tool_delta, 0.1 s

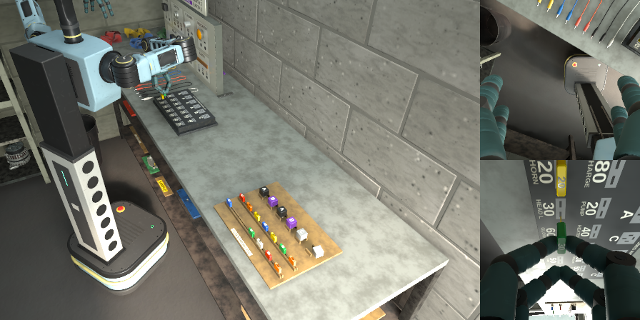R -354 872 1610, 24 89 -38, 87 -2 50, 1, tips 19 -7 130, 19 10 130, -19 5 130, -19 -4 130. L -658 567 1809, 0 100 0, 85 0 -53, 112, tips 19 66 131, 19 -66 131, -19 -66 131, -19 66 131. Base. Camera 1828, 1 63 78, 100 -1 0

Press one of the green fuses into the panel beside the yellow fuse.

R500500501500500500499t500528481i500458465m500461464r500539463 L500500500 B500500500
